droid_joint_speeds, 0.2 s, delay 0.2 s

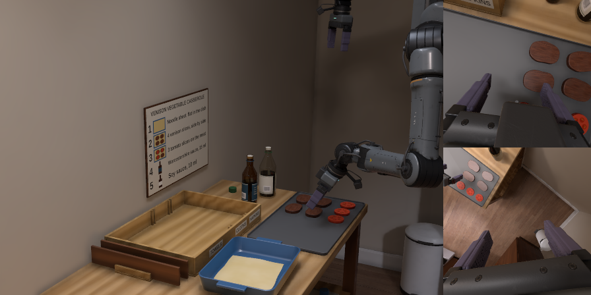R joints 153 44 -136 111 -76 37 -80, 446 -300 564, 6 2 -100, 71 -70 3, 94. L joints -9 21 -47 108 36 -64 17, 373 123 81, 49 2 -87, 3 -100 0, 92. Torso joints 730. Base. Camera -175 1927 790, 43 -86 -27, -89 -45 0

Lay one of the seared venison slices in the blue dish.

[0.00, 0.00, 0.00, 0.00, 0.00, 0.00, 0.00, 0.00, 0.13, -0.16, -0.19, -0.19, 0.18, -0.03, -0.08, 0.03, 0.000, 0.000, 0.000, 0.00]
